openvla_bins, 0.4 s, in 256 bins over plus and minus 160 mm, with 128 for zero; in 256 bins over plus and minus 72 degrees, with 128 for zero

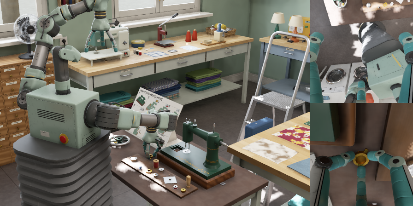R -28 297 2356, -5 93 35, -98 3 -22, 29, tips 0 -23 147, 19 11 147, -19 11 147. L -266 -277 2051, 0 93 36, 89 17 -43, 142, tips 0 82 147, 71 -41 147, -71 -41 147. Base. Camera 1150, 0 -93 -36

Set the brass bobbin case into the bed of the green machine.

128 128 128 128 128 128 3 128 140 121 110 118 117 144 119 117 128 128 128 128 128 128 255 128 128 128 128 128 128 128 128 128 128 128 128
